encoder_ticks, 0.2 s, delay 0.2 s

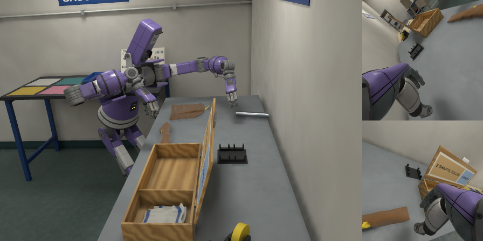R joints 144 71 -89 135 -102 85 -115, 437 -215 1044, -1 0 -100, 100 0 -1, 39, tips 15 19 124, 21 74 125, 4 74 125, -12 75 122. L joints 127 59 -89 85 102 -62 -39, 604 283 987, 16 17 -97, -52 85 6, 52, tips 15 -13 124, 21 -80 125, 4 -81 125, -12 -81 121. Torso joints 365. Base. Camera 1631 -1292 1628, -63 69 -37, 75 66 -6
3682,2856,1036,3588,890,3009,738,39,15,19,124,21,74,125,4,74,125,-12,75,122,3498,2722,1038,3016,3209,1338,1608,52,15,-13,124,21,-80,125,4,-81,125,-12,-81,121,365,0,0,2048

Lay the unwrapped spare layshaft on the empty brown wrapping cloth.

3682,2856,1036,3588,890,3010,738,39,15,19,124,21,74,125,4,74,125,-12,75,121,3450,2759,1064,2955,3239,1343,1456,53,15,-13,124,21,-81,125,4,-81,125,-12,-81,121,365,0,0,2048
